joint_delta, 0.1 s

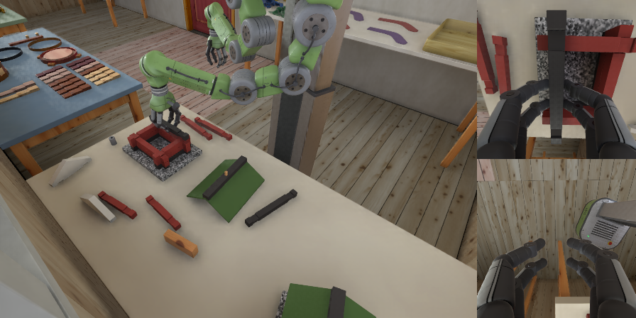R joints 93 -50 85 76 123 144 -80, 67 -495 108, 0 0 -100, -34 94 0, 33, tips 19 -25 146, 18 24 146, -18 24 147, -18 -24 147. L joints -34 10 51 49 125 141 -1, 490 -79 109, 0 0 -100, 94 34 0, 16, tips 18 16 146, 18 -17 146, -18 -16 146, -18 16 146. Torso joints 727. Base. Camera 670 801 756, -36 -62 -70, -87 49 0

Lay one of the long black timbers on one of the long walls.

R500500500500500500500501t500500500i500500500m500500500r500500500 L497507490495502492503485t500489496i500516494m500519492r500482492 B500500500
